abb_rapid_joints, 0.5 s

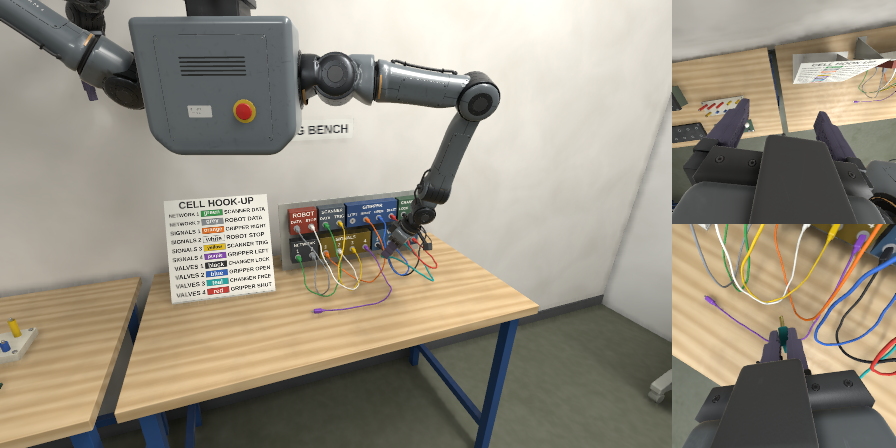R joints -13 89 -57 105 -2 11 35, 221 -420 173, 27 45 -85, 86 -52 0, 13. L joints 38 137 -11 135 -77 47 123, 243 438 685, 10 -2 -99, 2 -100 2, 94. Torso joints 701. Base. Camera -850 -263 714, 93 2 -38, 2 -100 0
T_ROB_R: MoveAbsJ [-13.2,88.6,-57.4,104.9,-1.9,10.9,35.3], vmax, fine, tool0;
T_ROB_R: g_MoveTo 12.7;
T_ROB_L: MoveAbsJ [37.9,136.9,-11.5,134.8,-76.8,47.2,123.2], vmax, fine, tool0;
T_ROB_L: g_MoveTo 94.0;
Set_torso [701.1];
Set_base [0.0,0.0,0.0];

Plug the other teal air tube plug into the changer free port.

T_ROB_R: MoveAbsJ [-7.7,93.5,-51.7,100.0,-6.3,16.5,50.9], vmax, fine, tool0;
T_ROB_R: g_MoveTo 0.0;
Set_base [0.1,0.0,0.0];
